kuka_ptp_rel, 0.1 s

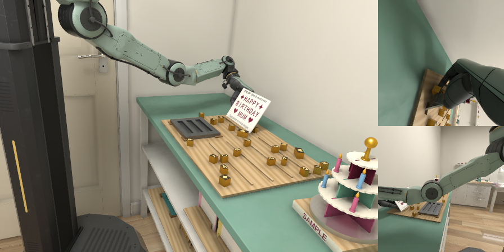R joints -46 55 42 -55 -107 27, 636 326 38, -22 -71 -67, 97 -22 -9, 7, tips 20 37 148, 21 74 150, 8 53 83, -13 49 74. Torso joints 494. Base. Camera 465 -904 452, -4 93 -38, 100 7 6

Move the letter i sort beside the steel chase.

PTP_REL {A1 -0.21, A2 1.20, A3 -1.60, A4 0.11, A5 0.07, A6 0.47}
GRIP(0.0)
SET_middle({middle_x 0.1, middle_y 0.1, middle_z -2.4})
SET_ring({ring_x 0.0, ring_y 1.0, ring_z -2.3})
